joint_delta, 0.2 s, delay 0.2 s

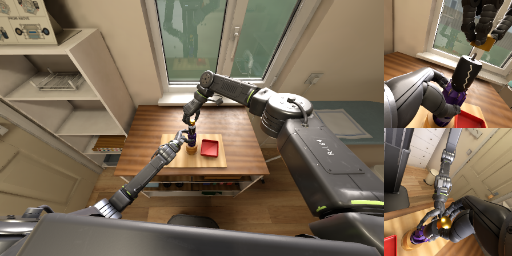R joints 83 5 -96 49 127 -77 -89, 537 39 285, 0 -1 -100, -59 81 0, 22, tips 13 22 104, 21 55 106, 5 56 105, -8 36 47, -18 35 42. L joints 6 18 -33 96 -7 -27 100, 537 47 162, 41 -76 -50, -88 -47 0, 40, tips 13 -10 104, 20 -63 106, 5 -64 105, -8 -36 47, -18 -35 43. Torso joints 878. Base. Head 5 52. Camera 129 7 761, 61 5 -79, 8 -100 0

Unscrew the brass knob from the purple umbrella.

R533562516581500507566485t502515496i498492498m500493498r500500500l500500500 L500499500500499500500502t500501500i500499500m500499500r500501501l500500500 B500500500
